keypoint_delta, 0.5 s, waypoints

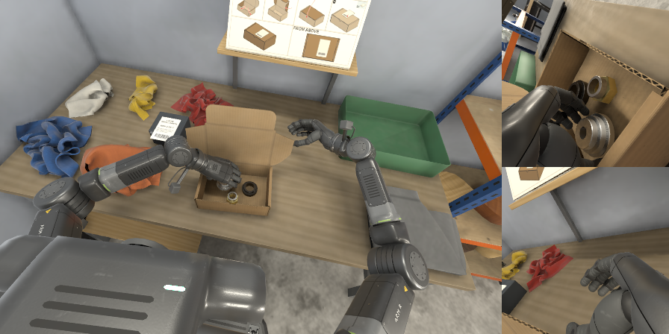R 177 576 520, -88 47 8, 9 0 100, 52, tips 15 13 124, 21 80 125, 4 80 125, -12 81 122, -27 83 109. L -49 709 411, 15 94 31, -95 5 31, 60, tips 15 -10 124, 22 -87 126, 4 -83 125, -12 -81 122, -27 -85 110. Base. Camera 734, 5 83 55, 100 -6 0

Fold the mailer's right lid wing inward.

R500500500501500504500500495t500500500i500500500m500500500r500500500l500500500 L500493501495500501504500499t500502500i500501500m500497501r500495500l500496500 B500500500
